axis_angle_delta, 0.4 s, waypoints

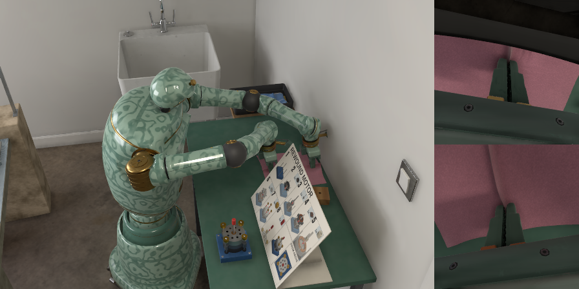R 519 136 15, 14 5 -99, 32 -95 0, 2. L 690 191 15, 15 4 -99, 30 -95 1, 2. Base. Camera 601 -1318 1335, -16 76 -63, 98 19 -2

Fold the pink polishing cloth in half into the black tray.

right position: 0.0 0.0 0.0; rotation: -0.04 0.95 0.31 0.5; gripper: 0.3
left position: 0.0 0.2 -0.1; rotation: 0.58 0.77 0.26 0.7; gripper: 0.3
base: 0.0 0.0 0.0
